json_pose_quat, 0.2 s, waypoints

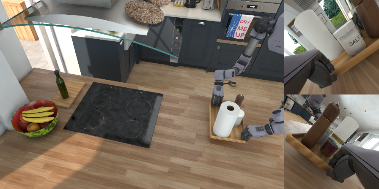R 524 -200 73, 31 16 -94, 81 48 35, 3, tips 15 35 124, 21 53 126, 5 54 125, -11 55 122, -29 50 109. L 661 66 73, 15 -23 -96, -51 81 -27, 3, tips 15 -37 124, 21 -54 125, 5 -55 126, -12 -57 122, -29 -50 109. Base. Camera 1667 89 1192, -53 -48 -70, -68 74 0
{"right": {"position": [0.524, -0.200, 0.073], "rotation": [0.095, 0.489, 0.854, 0.148], "gripper": 0.003, "thumb": [0.015, 0.035, 0.124], "index": [0.021, 0.053, 0.126], "middle": [0.005, 0.054, 0.125], "ring": [-0.011, 0.055, 0.122], "little": [-0.029, 0.050, 0.109]}, "left": {"position": [0.661, 0.066, 0.073], "rotation": [0.041, -0.276, 0.951, -0.131], "gripper": 0.003, "thumb": [0.015, -0.037, 0.124], "index": [0.021, -0.054, 0.125], "middle": [0.005, -0.055, 0.126], "ring": [-0.012, -0.057, 0.122], "little": [-0.029, -0.050, 0.109]}, "base": [0.000, 0.000, 0.000]}

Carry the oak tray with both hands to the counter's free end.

{"right": {"position": [0.524, -0.201, 0.077], "rotation": [0.098, 0.491, 0.853, 0.149], "gripper": 0.000, "thumb": [0.020, 0.063, 0.113], "index": [0.020, 0.037, 0.118], "middle": [0.005, 0.045, 0.120], "ring": [-0.011, 0.047, 0.118], "little": [-0.029, 0.049, 0.109]}, "left": {"position": [0.662, 0.065, 0.076], "rotation": [0.042, -0.278, 0.951, -0.132], "gripper": 0.000, "thumb": [0.021, -0.063, 0.113], "index": [0.020, -0.040, 0.119], "middle": [0.005, -0.044, 0.120], "ring": [-0.012, -0.050, 0.119]}, "base": [-0.009, 0.022, 0.001]}
